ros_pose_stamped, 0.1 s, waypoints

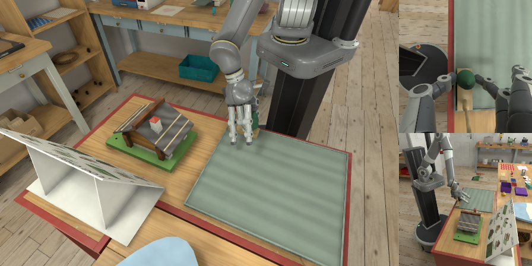R 372 172 59, -18 40 -90, 87 50 5, 36, tips 0 -31 175, 30 107 171, 0 28 178, -30 105 172. Camera 817 610 633, -32 -62 -71, -86 51 -5
pose: {position: {x: 0.3720, y: 0.1723, z: 0.0593}, orientation: {x: -0.483, y: -0.846, z: -0.133, w: 0.180}}
gripper: {position: 0.0362}
thumb: {thumb_x: 0.0000, thumb_y: -0.0311, thumb_z: 0.1754}
index: {index_x: 0.0303, index_y: 0.1074, index_z: 0.1706}
middle: {middle_x: 0.0000, middle_y: 0.0284, middle_z: 0.1778}
ring: {ring_x: -0.0303, ring_y: 0.1052, ring_z: 0.1720}

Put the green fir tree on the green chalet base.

pose: {position: {x: 0.3732, y: 0.1713, z: 0.0847}, orientation: {x: -0.483, y: -0.846, z: -0.134, w: 0.180}}
gripper: {position: 0.0226}
thumb: {thumb_x: 0.0000, thumb_y: -0.0201, thumb_z: 0.1726}
index: {index_x: 0.0303, index_y: 0.1063, index_z: 0.1717}
middle: {middle_x: 0.0000, middle_y: 0.0113, middle_z: 0.1731}
ring: {ring_x: -0.0303, ring_y: 0.1084, ring_z: 0.1698}
